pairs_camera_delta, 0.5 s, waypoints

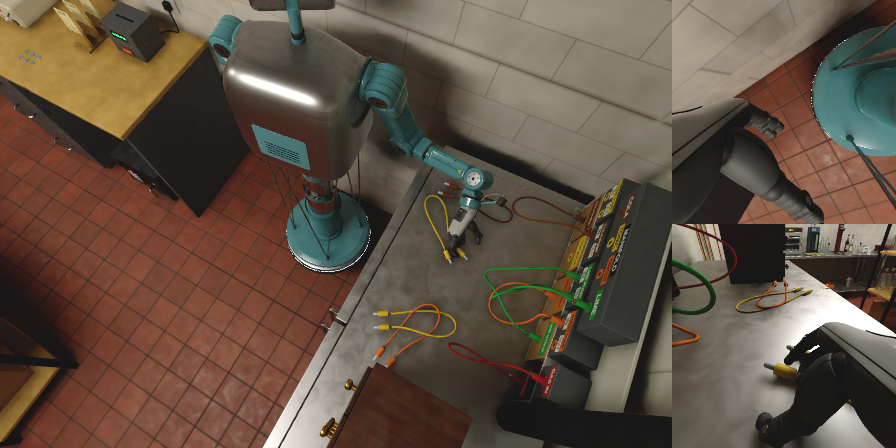R 411 79 1260, 36 80 47, -86 48 -16, 46, tips 13 4 120, 15 88 122, 6 43 74. L -237 -298 1899, -24 91 35, -15 32 -94, 96, tips 15 12 123, 21 -106 124, 4 -106 125. Base. Camera 2282, -5 -39 -92

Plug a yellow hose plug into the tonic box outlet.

R: position x=+1 y=+1 z=+6 rotation rx=-0.3 ry=+0.6 rz=+0.9 grip=-25 thumb thumb_x=+3 thumb_y=+21 thumb_z=-4 index index_x=+2 index_y=-19 index_z=-3 middle middle_x=+0 middle_y=+0 middle_z=-3 | L: position x=+0 y=+0 z=+0 middle middle_x=+0 middle_y=+0 middle_z=+0 | base forward=+0 left=+0 turn_left=+0.0
